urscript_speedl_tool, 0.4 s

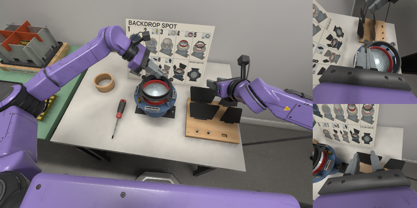R 229 453 372, -18 64 74, 97 1 23, 34. L 9 446 415, 75 64 -14, -19 1 -98, 4. Base. Head 4 59. Camera 1417, 0 86 52, 100 0 0

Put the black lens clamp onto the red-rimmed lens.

speedl(in_tool([0.000, 0.000, 0.000, 0.00, 0.00, 0.00]), a=5) # right
rq_move(162) # right
speedl(in_tool([-0.020, 0.003, 0.015, -0.01, -0.01, 0.10]), a=5) # left
rq_move(255) # left
set_base([0.000, 0.000, 0.000])
set_head([0.00, 0.00])
